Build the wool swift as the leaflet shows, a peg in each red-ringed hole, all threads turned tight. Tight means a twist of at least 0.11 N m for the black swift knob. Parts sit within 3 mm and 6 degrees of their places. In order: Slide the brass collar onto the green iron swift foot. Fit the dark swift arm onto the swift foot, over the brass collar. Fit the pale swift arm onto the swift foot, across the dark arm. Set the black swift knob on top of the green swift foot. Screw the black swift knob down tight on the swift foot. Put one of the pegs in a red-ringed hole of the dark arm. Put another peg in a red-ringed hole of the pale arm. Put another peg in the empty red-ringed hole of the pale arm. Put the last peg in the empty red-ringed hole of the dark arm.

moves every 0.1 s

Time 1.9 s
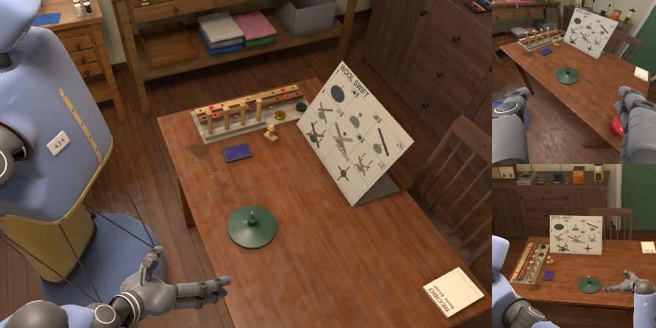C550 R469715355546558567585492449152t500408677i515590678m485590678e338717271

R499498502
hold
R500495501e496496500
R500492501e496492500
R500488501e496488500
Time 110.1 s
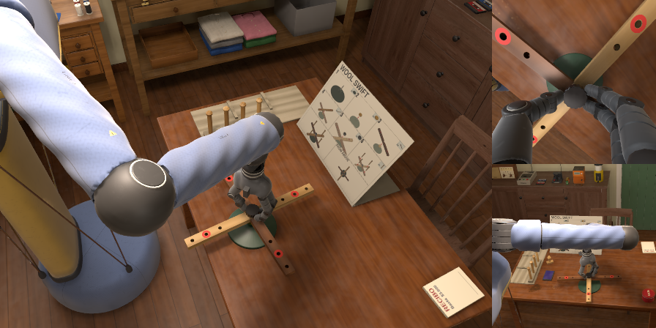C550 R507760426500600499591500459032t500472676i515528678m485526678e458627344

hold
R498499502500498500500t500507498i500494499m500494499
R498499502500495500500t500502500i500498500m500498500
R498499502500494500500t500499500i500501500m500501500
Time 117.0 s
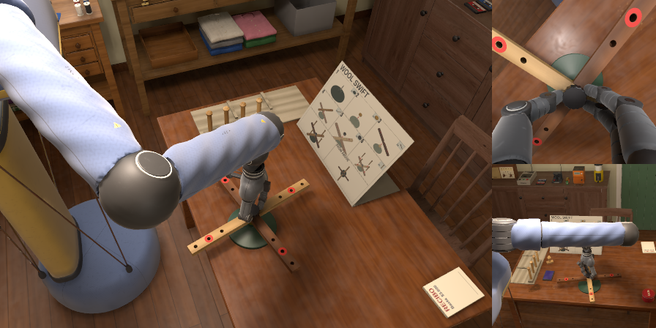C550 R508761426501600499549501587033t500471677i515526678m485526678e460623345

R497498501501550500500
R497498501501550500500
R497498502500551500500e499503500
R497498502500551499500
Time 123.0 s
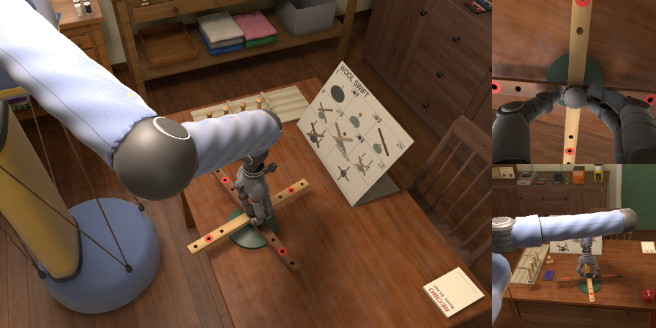C550 R507761427500600499558500419048t500464677i515535678m485535678e468611349

R499498501500502499500t500505500i500496500m500495500
R499498501500504499500m500495500
R499498501500505500500t500505500i500496500m500495500
R499498501500507500500t500505500i500496500m500495500
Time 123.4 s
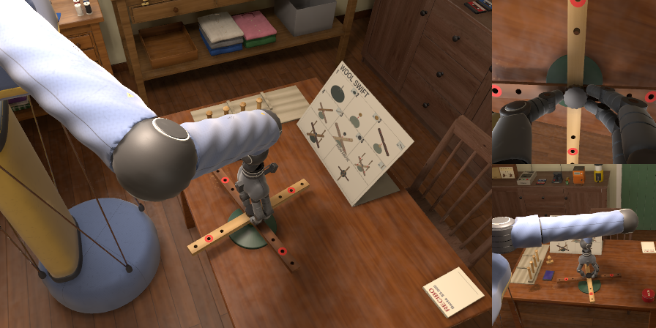C550 R507760427500600500553499415038t500470677i515531678m485530678e467611349

R499498501500519500500t500505500i500496500m500495500
R499499501500536500500t500499500i500496501m500499500
R499499501500546499500t500502499i500499500m500498499e497506498
R499499501500549499500t500507498i500497499m500495498
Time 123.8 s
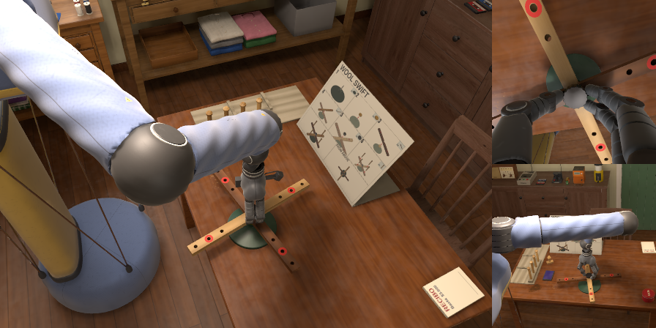C550 R507761427501600499504499400035t500471677i515529678m485528678e466613349

R499499501500550499500t500511497i500495498m500492498
R500498501500550500500i500494498e498506499
R499498500500550500500t500510497i500493498m500493498
R499498500500550499500
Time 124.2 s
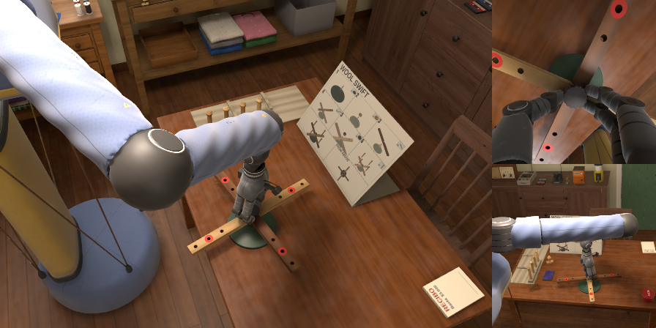C550 R508761427500600499436500423032t500472676i515528678m485527678e465615348

R499498500500550499500e497505498
R498498500500550499500
R498498501500550500500
R498498500500550500500
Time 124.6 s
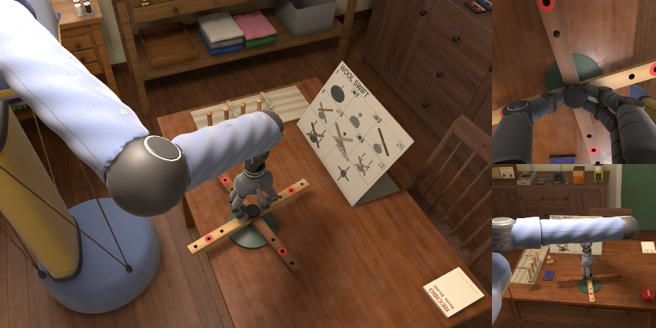C550 R508761427500600499401500485032t500472676i515528678m485526677e464618347

R498498500500550500500e498504499
R498498500500550499500
R497498501500550499500
R497498501500550500500
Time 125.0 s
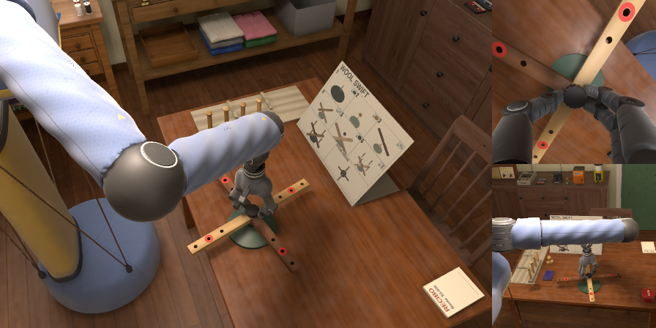C550 R508761426501600499417501556032t500472677i515527677m485526677e462620346

R497498501500550500500e498504499
R497498501500549500500
R497498501500550499500
R497498501500550499500
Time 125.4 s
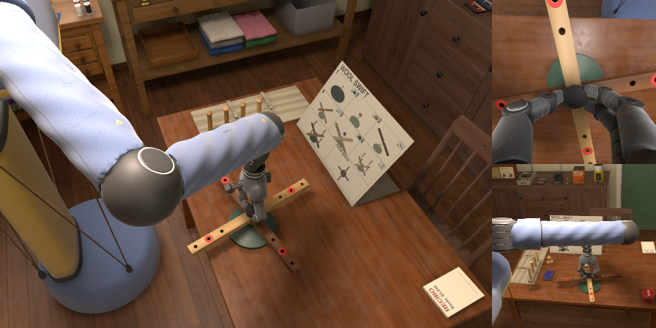C550 R508761426501600499475501597032t500472676i515527677m485526677e461622345

R497498501500550499500e497504498
R497498501501550500500
R497498502501550500500
R497498502500542500500
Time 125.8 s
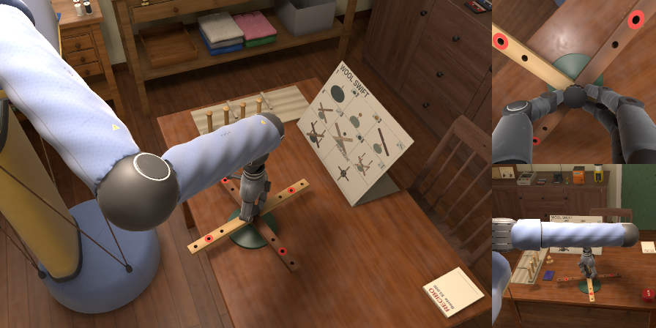C550 R508761426500600499545500589032t500472676i515527677m485526677e460624344

R497498502500529500500
R497498502500520500500e500500500
R497498502500518499500
R498498503500518499500
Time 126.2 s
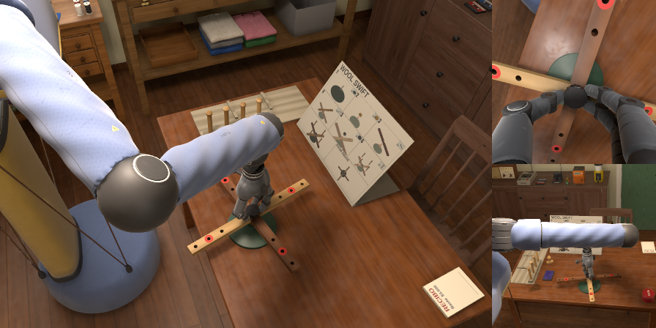C550 R507761426501600499571500571032t500472676i515528677m485527677e459625344

R498498502500518500500
R498498502501517500500
R498498502501517500500
R498498502500518500500
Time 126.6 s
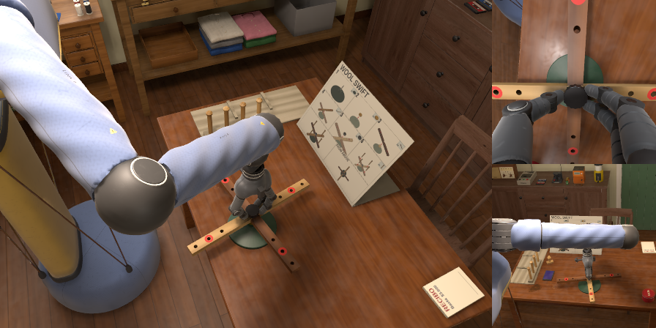C550 R507761426500600499587500550032t500472676i515528677m485527677e458626344

R498498503500518500500
R498498503500518500500
R498498502500518499500e501500501
R498498502500518499500
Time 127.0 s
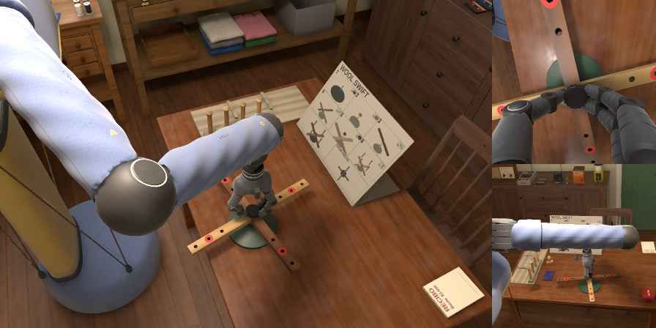C550 R507761426501600499597500525032t500473676i515528677m485527677e458626344

R498498502500517500500
R498498502500517500500
R499498502500518500500
R499498502500518500500
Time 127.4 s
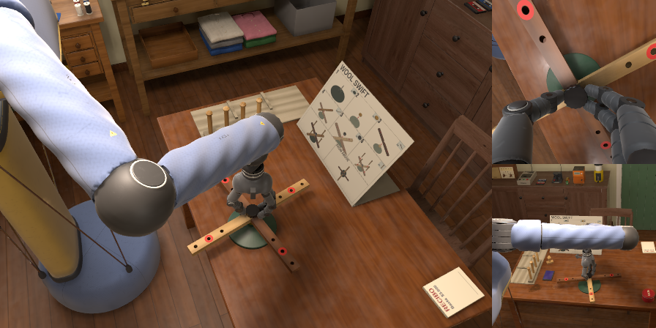C550 R507761426500600499600500499032t500473676i515528677m485527677e458627344

R498498502500518500500
R498498502500518499500
R499498502500518499500
R499498502500518500500
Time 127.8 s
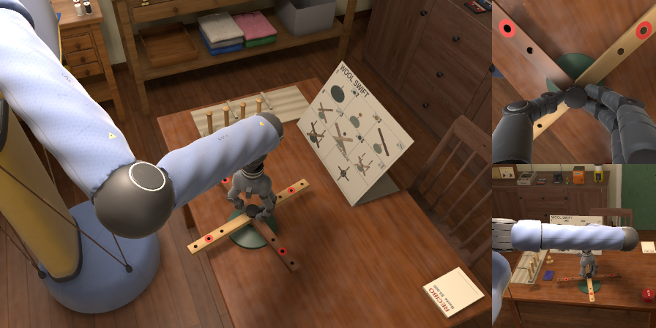C550 R507761426500600499596499473032t500473676i515528677m485527677e457628344

R499498502500518500500e501498500
R499498502500514500500
hold
R499498501500500500500
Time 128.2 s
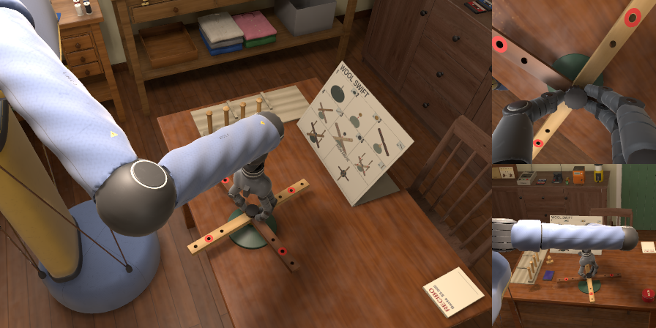C550 R507761427500600499591500459032t500473676i515528677m485529678e458628344

hold
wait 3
Rm500491499
R499498500500498500500t500504499i500497499m500496499
R499498500500496500500t500499500i500501500m500501500
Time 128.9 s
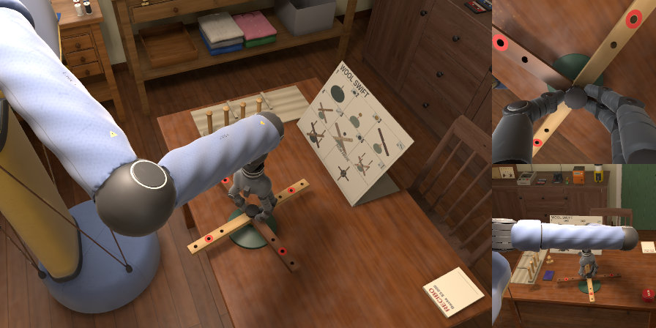C550 R507761427500600499592500462033t500473676i515528677m485528678e458628344

R499498500500495500500t500498500i500502500m500502500
R499499500500492500500t500497500i500503500m500503500
R499499500500477500500t500497500i500504500m500504500
R499498500500461500500t500494500i500505500m500504500
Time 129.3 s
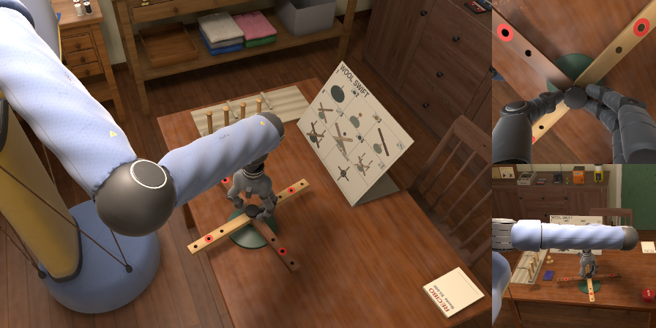C550 R507761426500600499598500479039t500470676i515531678m485531678e458628344

R499498500500453500500i500503500e503494501
R499498500500452500500t500496500
R499498501500452500500
R498499500500452501500
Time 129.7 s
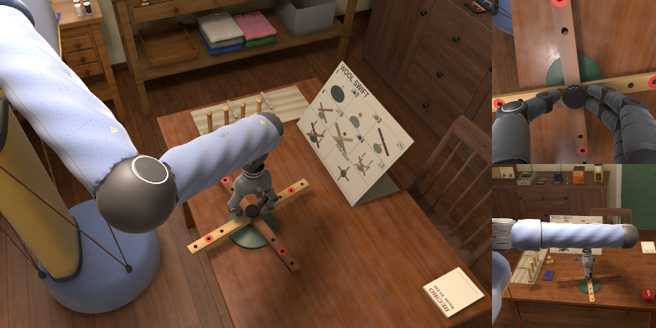C550 R507761426501600499589500546047t500464677i515534678m485534678e459625344

R499499500499452501500
R500498501499452500500e504495502
R500498501500464500500
R499498501500483500500
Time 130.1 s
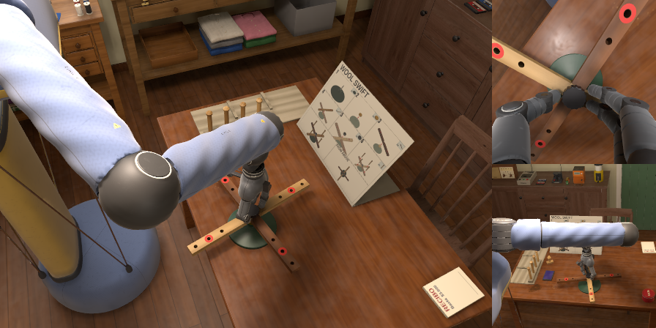C550 R508761426501600499543501590047t500464677i515534678m485534678e460624345

hold
hold
Rt500501500m500499500
R499498500500503500500t500505500i500496500m500495500
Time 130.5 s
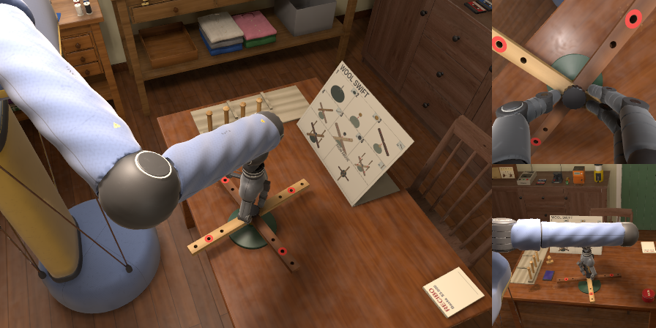C550 R507761426501600499540501592047t500464677i515534678m485534678e460624345

R499499500500505500500
R499499500500506500500t500505500m500495500
R498498501500508500500t500505500i500496500m500495500
R498498501500521500500t500499500i500496500m500495500
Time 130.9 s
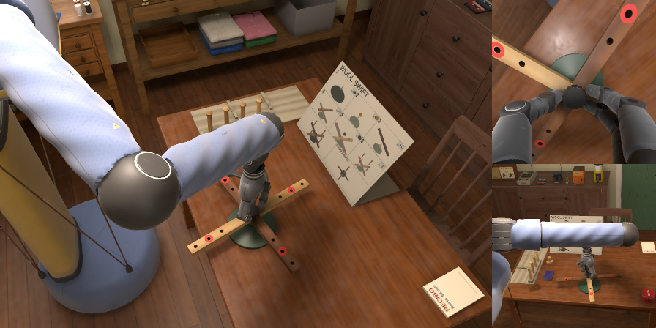C550 R507761426500600499548501588037t500469677i515530678m485528678e460624345

R498499501500535500500t500499500m500500501
R498499501500542499500i500496501m500501500e498503499
R498498501500543499500i500496501m500501500
R498499501500544499500t500501499i500501500m500498499
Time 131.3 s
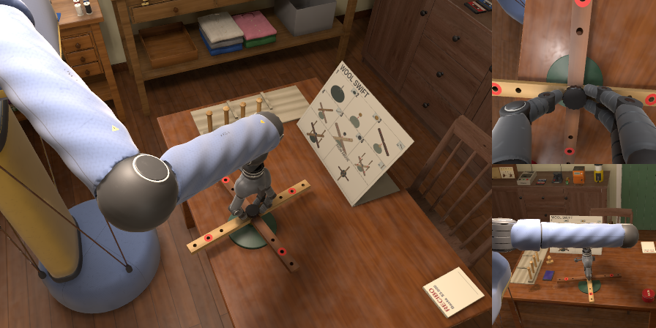C550 R507760426500600499587500549037t500468677i515526679m485529679e459625344

R498499500500544500500t500505499i500498499m500495499
R498499500500544500500t500508498i500495498m500492498e499503500
R499498500500541500500t500510498i500493498m500490498
R498498501500526499500t500508498
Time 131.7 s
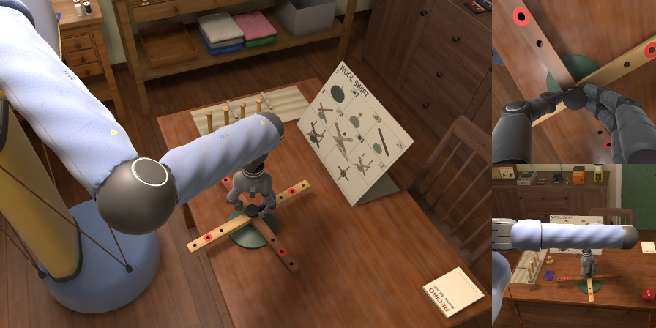C550 R507761427500600500599500489033t500471676i515525678m485529678e458627344

Rm500490497
Rm500490497
hold
R498499499499501501500
